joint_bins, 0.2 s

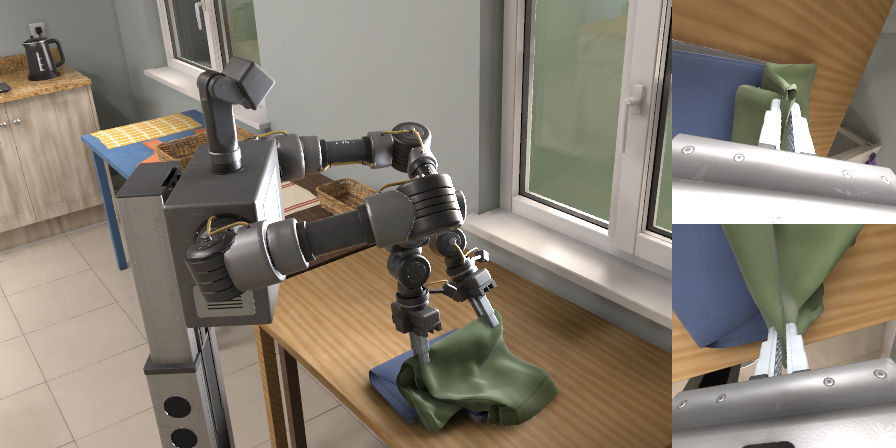R joints 105 1 -123 116 -63 -2 -14, 428 -94 894, 9 -14 -99, 57 -81 17, 8. L joints 89 17 -108 98 -46 -24 22, 593 27 895, 42 -33 -84, 49 -70 52, 8. Torso joints 745. Base. Camera 354 -1389 1836, -6 90 -43, 100 3 -8

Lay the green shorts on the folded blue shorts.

123 120 128 126 127 125 135 12 124 136 126 136 133 121 124 11 128 128 128 128
